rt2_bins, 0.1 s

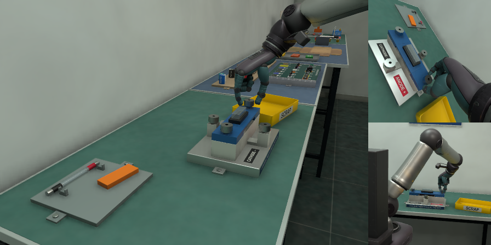R 600 -124 103, -1 -1 -100, 74 68 -1, 19, tips 15 23 124, 15 71 125, 6 43 73, -10 40 64, -21 39 58. Camera 269 613 346, 56 -75 -36, -80 -60 0

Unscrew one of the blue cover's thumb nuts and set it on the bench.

0 128 128 129 128 128 92 205 128 128 128 128 128 128 128 128 128 128 128 129 128 127 128
